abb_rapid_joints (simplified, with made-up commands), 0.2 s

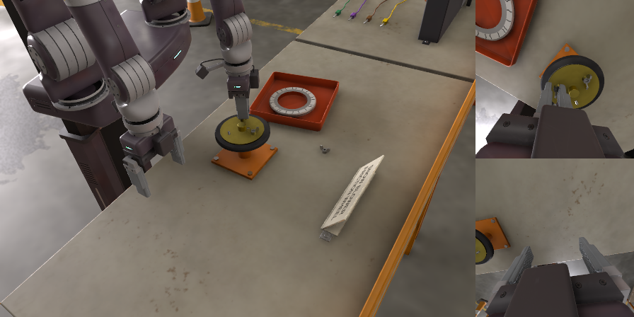R joints 20 -5 43 116 0 24 -9, 306 -280 182, 0 0 -100, -19 -98 0, 94. L joints -29 21 32 107 -1 18 49, 350 27 122, 1 0 -100, 32 -95 0, 14. Torso joints 834. Base. Camera 724 -712 750, -35 63 -69, 91 40 -9
T_ROB_R: MoveAbsJ [20.3,-4.6,43.5,116.4,0.0,24.3,-9.2], v10, fine, tool0;
T_ROB_R: g_MoveTo 93.5;
T_ROB_L: MoveAbsJ [-29.4,21.4,32.4,107.3,-1.3,18.4,49.2], v10, fine, tool0;
T_ROB_L: g_MoveTo 14.4;
Set_torso [834.5];
Set_base [0.0,0.0,0.0];

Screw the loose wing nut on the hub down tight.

T_ROB_R: MoveAbsJ [20.3,-4.5,43.5,116.4,0.0,24.3,-9.2], v20, fine, tool0;
T_ROB_L: MoveAbsJ [-30.2,21.7,32.2,106.8,-1.1,18.6,49.7], v30, fine, tool0;
T_ROB_L: g_MoveTo 11.6;
Set_base [-0.1,0.0,0.0];
